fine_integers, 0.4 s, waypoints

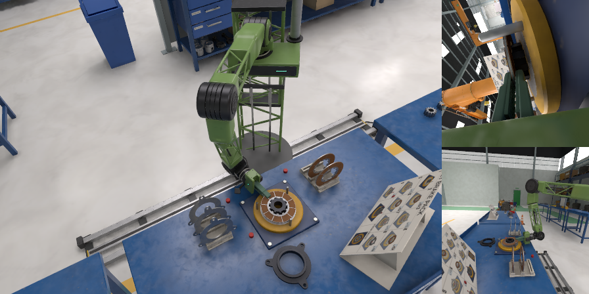R 805 135 60, 65 75 -10, -7 -7 -100, 5. Base. Camera 1537 178 1212, -65 -20 -74, -18 98 -10
80462,13459,5952,-15897,5974,-5392,460,0,0,0

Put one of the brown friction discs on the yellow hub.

80462,13459,5152,-15823,5935,-5457,0,-20,26,5
